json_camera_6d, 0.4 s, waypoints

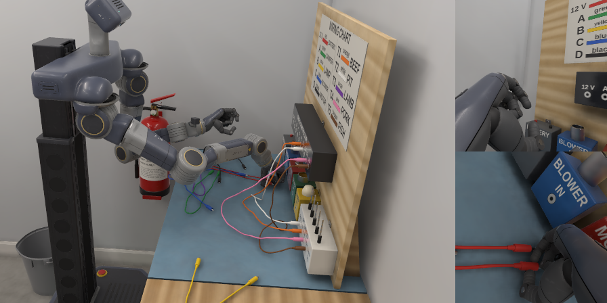R 164 135 1642, -7 90 42, 81 -20 56, 4, tips 17 33 106, 18 61 108, 7 44 74, -10 40 66, -22 40 59. L 40 -101 1622, 91 37 18, -29 89 -34, 11, tips 17 -28 107, 18 -66 108, 6 -44 74, -10 -40 66, -21 -39 59. Base. Camera 786, 7 -91 -41
{"right": {"position": [0.164, 0.135, 1.642], "rotation": [-0.588, -0.377, 0.715, 0.806, -0.199, 0.558], "gripper": 0.004, "thumb": [0.017, 0.033, 0.106], "index": [0.018, 0.061, 0.108], "middle": [0.007, 0.044, 0.074], "ring": [-0.010, 0.040, 0.066], "little": [-0.022, 0.040, 0.059]}, "left": {"position": [0.040, -0.101, 1.622], "rotation": [0.290, -0.259, -0.921, -0.290, 0.893, -0.343], "gripper": 0.011, "thumb": [0.017, -0.028, 0.107], "index": [0.018, -0.066, 0.108], "middle": [0.006, -0.044, 0.074], "ring": [-0.010, -0.040, 0.066], "little": [-0.021, -0.039, 0.059]}, "base": [0.000, 0.000, 0.000]}

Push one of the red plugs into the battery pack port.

{"right": {"position": [0.163, 0.136, 1.642], "rotation": [-0.589, -0.377, 0.715, 0.805, -0.196, 0.559], "gripper": 0.000, "thumb": [0.018, 0.044, 0.101], "index": [0.020, 0.050, 0.102], "middle": [0.007, 0.044, 0.071], "ring": [-0.010, 0.040, 0.063], "little": [-0.021, 0.040, 0.056]}, "left": {"position": [0.040, -0.101, 1.622], "rotation": [0.290, -0.259, -0.921, -0.290, 0.894, -0.343], "gripper": 0.011, "thumb": [0.017, -0.028, 0.107], "index": [0.017, -0.066, 0.108], "middle": [0.006, -0.044, 0.074], "ring": [-0.010, -0.040, 0.066], "little": [-0.021, -0.039, 0.059]}, "base": [0.000, 0.000, 0.000]}
